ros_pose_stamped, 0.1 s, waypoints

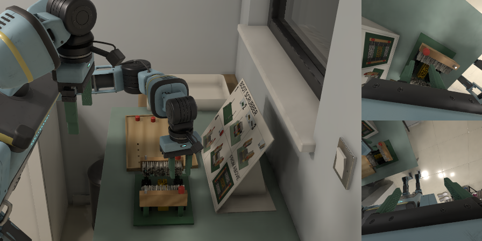R 352 -252 496, 0 0 -100, 0 -100 0, 110. L 550 43 148, 1 0 -100, -93 -36 -1, 37. Base. Camera 580 -1086 960, -2 87 -49, 100 4 3
right_pose: {position: {x: 0.3519, y: -0.2521, z: 0.4955}, orientation: {x: -1.000, y: 0.000, z: 0.000, w: 0.001}}
right_gripper: {position: 0.1100}
left_pose: {position: {x: 0.5505, y: 0.0425, z: 0.1476}, orientation: {x: -0.825, y: 0.565, z: -0.003, w: 0.003}}
left_gripper: {position: 0.0371}
base: {forward: 0.0000, left: 0.0000, turn_left: 0.000}

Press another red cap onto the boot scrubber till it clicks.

right_pose: {position: {x: 0.3515, y: -0.2507, z: 0.4948}, orientation: {x: -1.000, y: 0.000, z: 0.000, w: 0.000}}
left_pose: {position: {x: 0.5313, y: 0.1199, z: 0.1486}, orientation: {x: -0.826, y: 0.564, z: -0.004, w: 0.001}}
base: {forward: -0.0004, left: -0.0004, turn_left: 0.000}
